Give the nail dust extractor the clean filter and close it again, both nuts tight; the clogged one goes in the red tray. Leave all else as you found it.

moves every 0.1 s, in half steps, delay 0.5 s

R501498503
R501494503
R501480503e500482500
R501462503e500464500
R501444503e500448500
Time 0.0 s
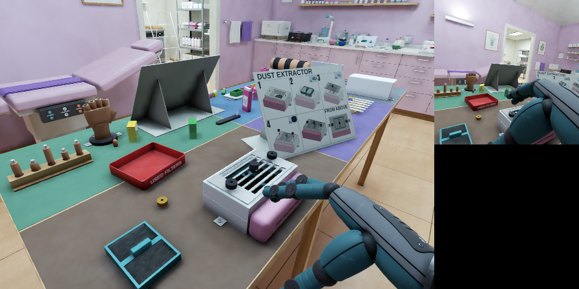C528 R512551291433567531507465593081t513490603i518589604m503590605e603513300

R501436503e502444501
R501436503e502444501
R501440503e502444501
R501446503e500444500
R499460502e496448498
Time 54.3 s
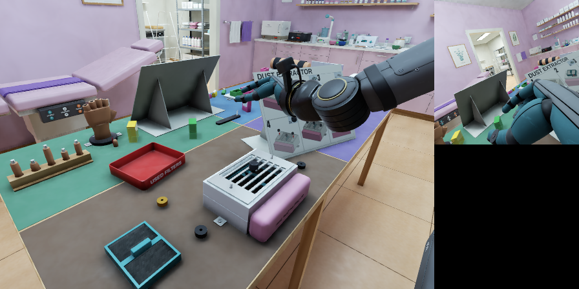C528 R514542382424535555553485583019t513518604i513561605m506536563e601495310

R513590466449548485500e441544530
R511580463451538486500
R508566463456530488500
R505550469466522491500
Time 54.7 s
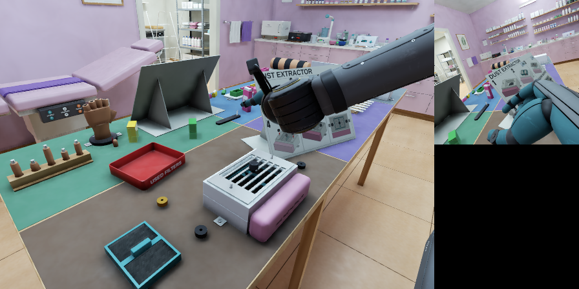C528 R518551384451548573581493558019t513518604i513561605m506536563e586501313

R503534477476514494500
R502518488
R502508496494502499500
hold
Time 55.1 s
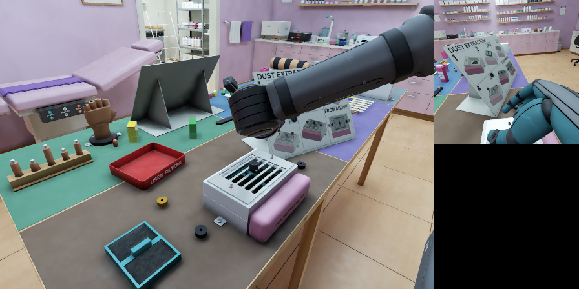C528 R521567378476571567594499535019t513518604i513561605m506536563e578508317

hold
hold
hold
R502502501
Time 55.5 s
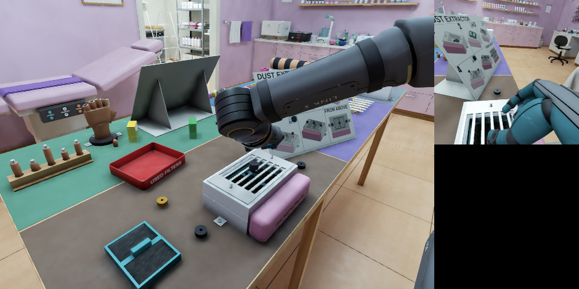C528 R521573374484580558596500527019t513518604i513561605m506536563e575511318

R500516504
R500534509
R501550512
R501554512498500499500
R500550509
R502542505
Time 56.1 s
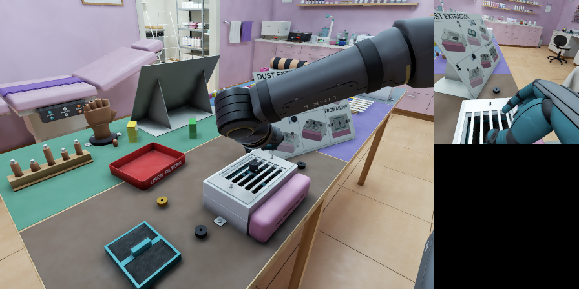C528 R522573374484580558596500527019t513518604i513561605m506536563e575511319

R501526503
hold
hold
Rt500503500i500498500
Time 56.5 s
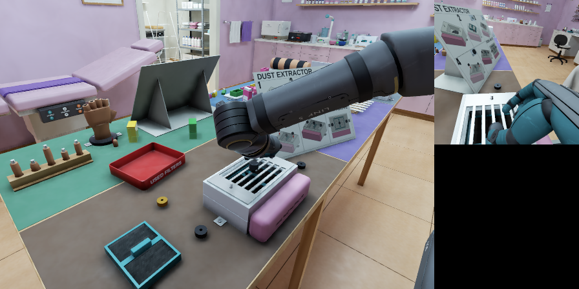C528 R521581376484580558596500527019t513518604i513561605m506536563e573514320

Rt500505500i500496500
Rt500505500
Rt500504500i500496500
Rt500499500i500496500
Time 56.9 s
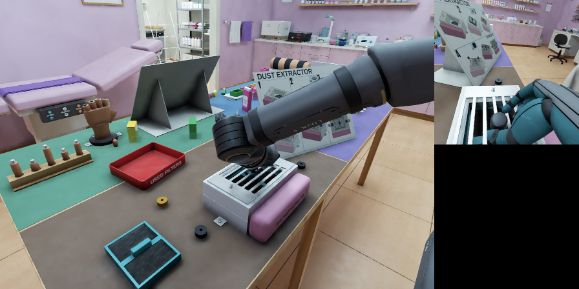C528 R521585376484580557596500527019t513518604i513561605m506536563e572515320

hold
Rt500501500i500501500
Rt500506499i501496499m500500499
Rt500511498i501492498m500500497
Rt501513497i502489497
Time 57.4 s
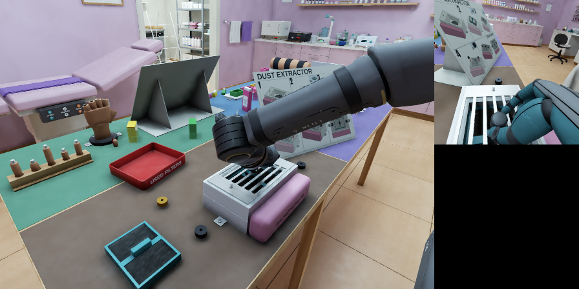C528 R521585376484580557596500527013t513521604i513556605m506536563e572515320

Ri501490497m500500497
Rt501512497i501489497m500500497
hold
Rm500500497
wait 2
R501480503m500500498
R501458503500498500500
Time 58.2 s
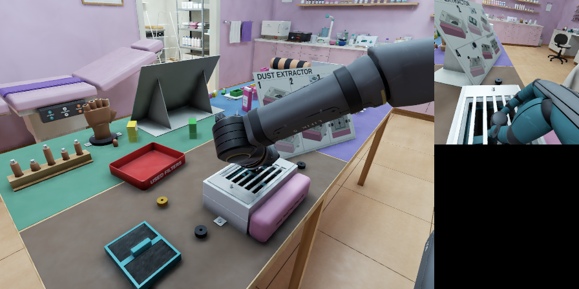C528 R521585376484580557596500527009t513524604i513554605m506537557e572515320

R501430507500492500500
R499408515500482500500m500501498
R492390537500468500500
R484380560500454500500
R475388591500438500500
R466410616500428500500
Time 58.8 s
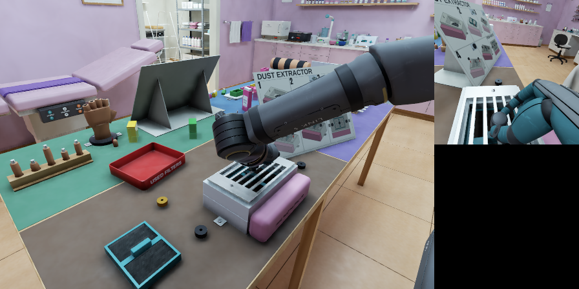C528 R521582376484580557596500528009t513524604i513554605m506537555e573513320

R461444635502420501500
R457478647502418501500
R457516647502418501500
R457550642501420503500
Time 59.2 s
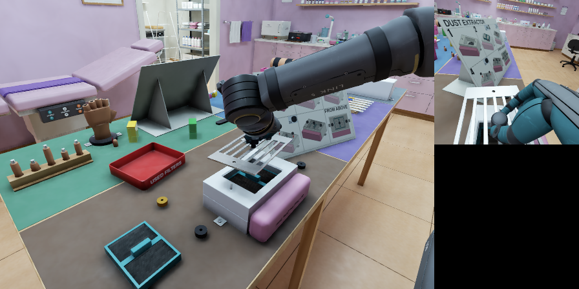C528 R519564382473581553589500545010t512524604i513555605m506538553e582506320

R461582626501426503500
R466604613501434503500
R472624592501444503500
R480638573501452503500e494588589
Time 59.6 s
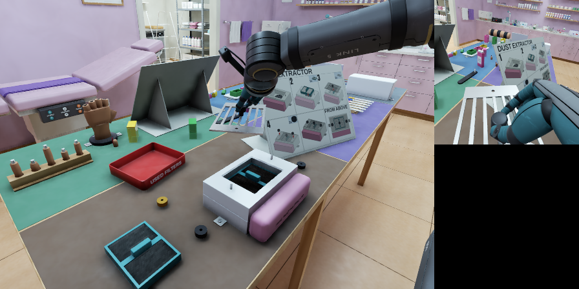C528 R512555403454581536561500579010t512524604i513555605m506538553e587505328

R487646550501462503500e493586573
R491642534501470503500e492584559
R495622518499480502500e491572543
R497596510499486502500e491556527
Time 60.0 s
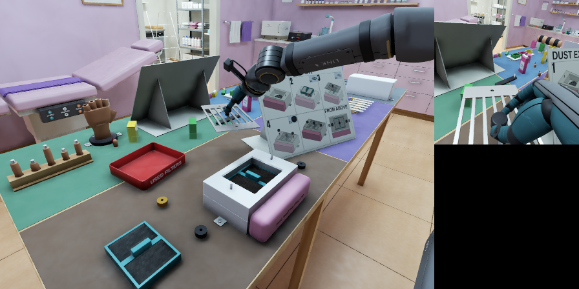C528 R505569423443581514524500597010t512524604i513555605m506538553e586515344

R499558502
R502528501
hold
hold
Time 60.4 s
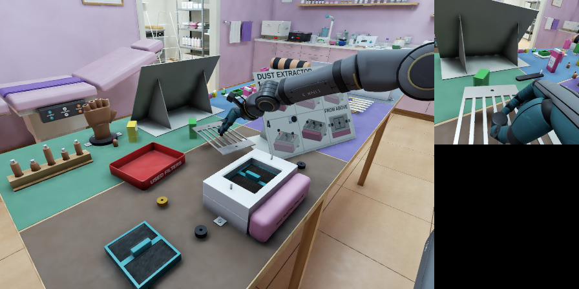C528 R502594432441581501501499600010t512524604i513555605m506538553e585529355

hold
hold
R500508500
R500518500t502509498i502492498
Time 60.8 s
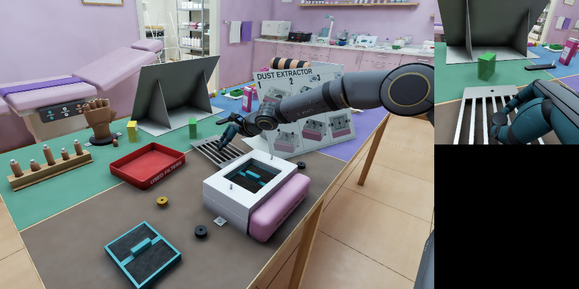C528 R502601432441581499498500600010t512524604i513555605m506538553e584533356

R500520500t501503499i501497499
Rt500499500i500501500
Rt500499500
Rt500498500i500502500
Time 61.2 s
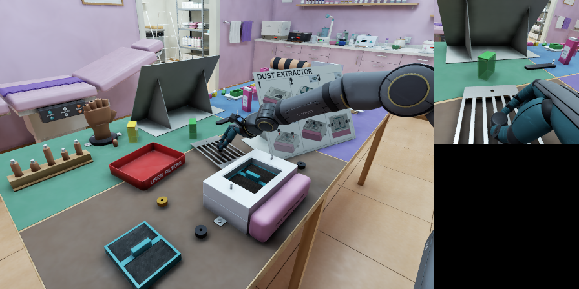C528 R502602432441581499498500600010t512524604i513555605m506538553e584533356

Rt500498500i500502500
Rt500496500i500504500
Rt500496500m500499502
Rm500500505
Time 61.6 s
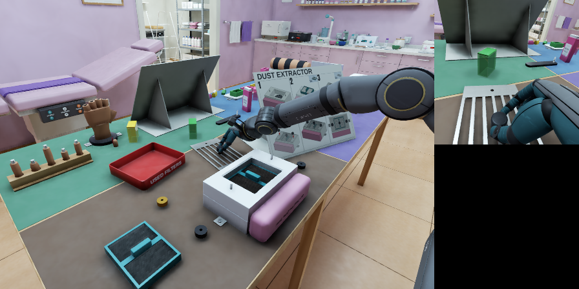C528 R502604432441580499498500600013t512522605i513557605m506538553e583534357

Rm500500505
Rm500500505
Rm499500505
hold
hold
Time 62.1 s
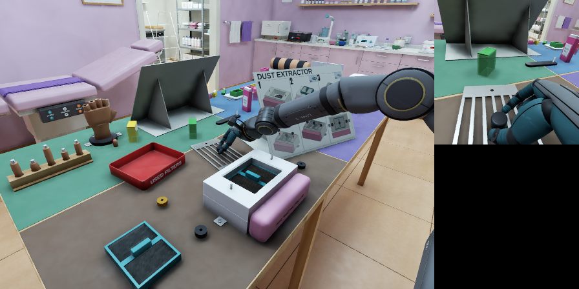C528 R502604432441580499498500600018t512518605i513560605m506537555e583534356

R500484500m500500501
R502466496497502501500t501503500i500498500
R508438481488516498500t501505500i500496500
R516420456478534495500i500496500
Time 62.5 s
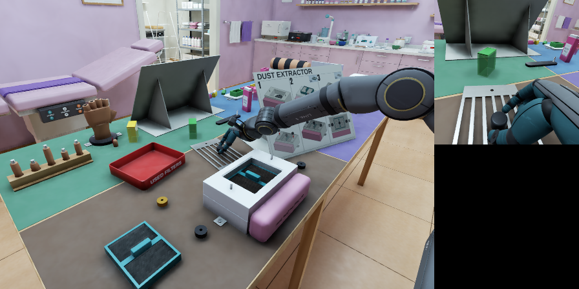C528 R502604432441580499498500600019t512518605i513561605m505537561e583534357

R529412418470554489500
R541416384467566485500t501507499i501493499m500500499
R552426358475570487500t500501500i500499500m500500501
R559438346489570492500t500505499i500495499m500500499
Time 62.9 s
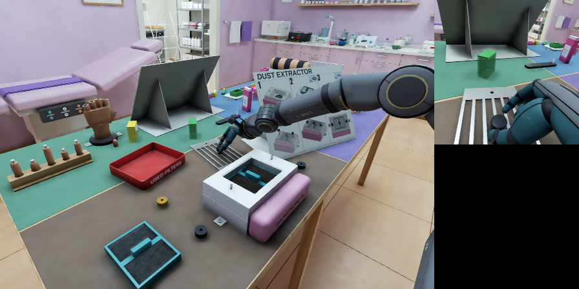C528 R502600431441580499500501600016t513520605i513559605m505537562e584532356

R561452340506564501500t499497500i499502500m500500501
R563466337522556509500
R562484338540544519500
R560500346553532528500
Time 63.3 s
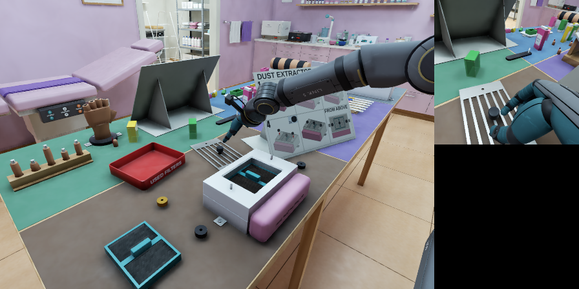C528 R508587415446584504533517593008t513525604i513554605m505537562e584516343

R545520384553520528500
R529534427542510524500
R512532468525506513500e470514475
R504520488
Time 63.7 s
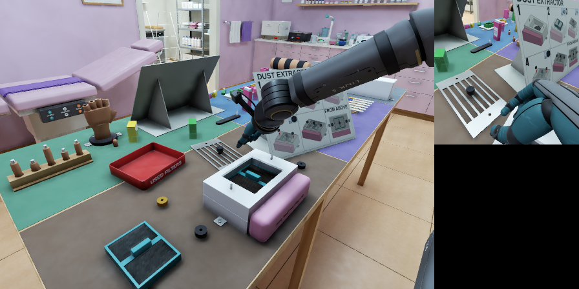C528 R518580389448580529561512578011t513523604i513556605m505537562e588502323

R502506496504502502500
hold
hold
hold
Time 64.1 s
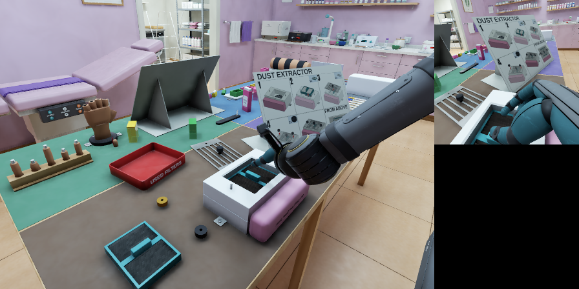C528 R524584375441562552567501574011t513522604i513556605m505537562e587501314

R494520508
R488538514
R487552516
R492548511
R497532505
